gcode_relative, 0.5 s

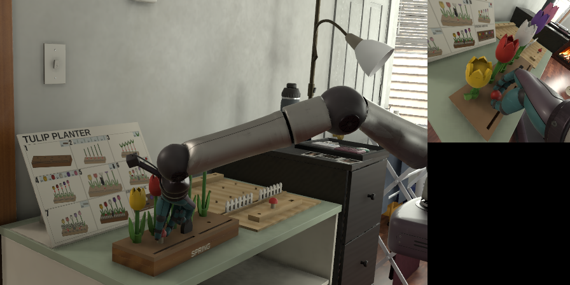R 584 415 75, 24 10 -97, 39 -92 0, 20, tips 15 28 124, 24 64 126, 5 63 125, -10 43 56, -22 41 51. Base. Camera -197 1248 495, 60 -78 -17, -79 -61 5

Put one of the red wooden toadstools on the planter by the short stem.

G91 G1 X0.0 Y0.0 Z0.0 A0.0 B0.0 C0.0 S37.0
M100 (thumb) -1.7 -21.8 2.9
M100 (index) 1.6 18.6 1.8
M100 (middle) 0.0 13.7 2.1
M100 (ring) 0.1 -1.3 3.4
M100 (little) -0.5 -1.0 2.5
